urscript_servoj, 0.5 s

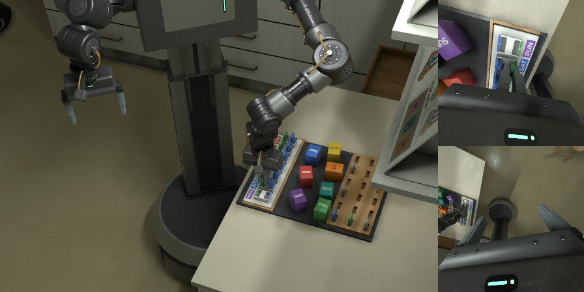R joints 141 27 -135 87 -77 45 136, 542 -327 521, 0 0 -100, 0 -100 0, 110. L joints 76 12 -110 91 -67 -14 133, 459 97 60, 0 0 -100, -59 -81 0, 7. Torso joints 877. Base. Camera 1781 -226 1606, -69 10 -71, 22 97 -7
servoj([2.4625, 0.4743, -2.3574, 1.5141, -1.3526, 0.7784, 2.3798]) # right
rq_move(0) # right
servoj([1.3202, 0.2056, -1.9273, 1.5954, -1.1695, -0.2521, 2.3251]) # left
rq_move(238) # left
set_torso([0.877])
set_base([0.000, 0.000, 0.0000])

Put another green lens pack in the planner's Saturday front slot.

servoj([2.4634, 0.4749, -2.3570, 1.5154, -1.3530, 0.7785, 2.3804]) # right
servoj([1.3188, 0.2055, -1.9281, 1.5959, -1.1686, -0.2546, 2.3258]) # left
rq_move(212) # left
set_base([0.000, 0.000, -0.0004])
